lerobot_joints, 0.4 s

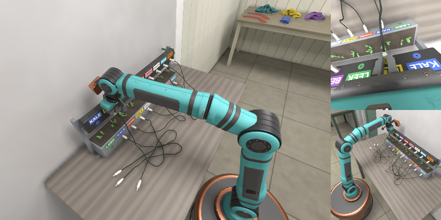R joints -27 8 79 -4 75 11, 729 324 235, 29 9 -95, -29 96 0, 12. Camera 128 497 833, 53 -45 -72, -66 -75 -2
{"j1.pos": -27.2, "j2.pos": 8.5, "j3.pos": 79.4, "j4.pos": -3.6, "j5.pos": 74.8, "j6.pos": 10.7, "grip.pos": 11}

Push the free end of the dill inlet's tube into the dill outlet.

{"j1.pos": -27.1, "j2.pos": 9.2, "j3.pos": 79.1, "j4.pos": -4.3, "j5.pos": 71.6, "j6.pos": 10.8, "grip.pos": 0}
